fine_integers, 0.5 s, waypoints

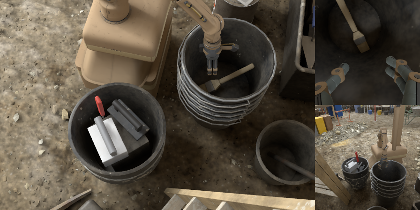R 177 398 462, 10 12 -99, 98 18 12, 59, tips 0 -37 122, 10 36 123, -10 36 123. Camera 905 371 1817, -36 -9 -93, -23 97 -1
17664,39773,46202,-19893,-24144,-2441,5903,0,-3725,12212,967,3610,12319,-967,3626,12319

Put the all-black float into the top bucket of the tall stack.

23664,31130,52317,-23919,-22628,-2905,5945,0,-3755,12212,967,3652,12320,-967,3668,12320
